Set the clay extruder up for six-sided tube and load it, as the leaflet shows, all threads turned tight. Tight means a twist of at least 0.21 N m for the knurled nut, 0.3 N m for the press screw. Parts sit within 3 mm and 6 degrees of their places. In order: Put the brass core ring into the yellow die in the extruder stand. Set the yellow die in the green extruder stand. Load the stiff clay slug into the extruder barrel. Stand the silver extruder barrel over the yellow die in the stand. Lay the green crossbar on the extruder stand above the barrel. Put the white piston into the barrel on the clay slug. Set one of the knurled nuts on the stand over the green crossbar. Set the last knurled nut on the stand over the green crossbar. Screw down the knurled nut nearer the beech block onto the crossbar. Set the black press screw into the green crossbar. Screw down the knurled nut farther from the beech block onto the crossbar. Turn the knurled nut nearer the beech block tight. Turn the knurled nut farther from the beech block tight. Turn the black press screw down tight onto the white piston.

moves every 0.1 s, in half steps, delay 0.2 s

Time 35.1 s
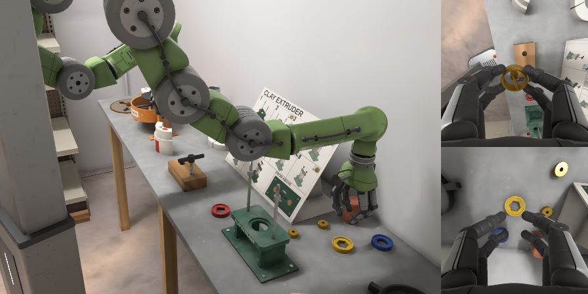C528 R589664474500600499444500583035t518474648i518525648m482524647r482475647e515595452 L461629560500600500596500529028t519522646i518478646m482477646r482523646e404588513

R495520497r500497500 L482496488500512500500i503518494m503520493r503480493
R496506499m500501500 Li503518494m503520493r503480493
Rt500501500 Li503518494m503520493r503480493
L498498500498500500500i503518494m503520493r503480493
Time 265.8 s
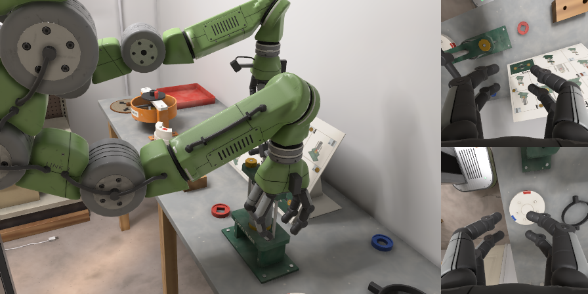C528 R532624411500600500593500537039t518473646i518527646m482527646r482473646e462586390 L530604503500600499485501599050t518533646i518467647m482467647r482533647e457560486

done
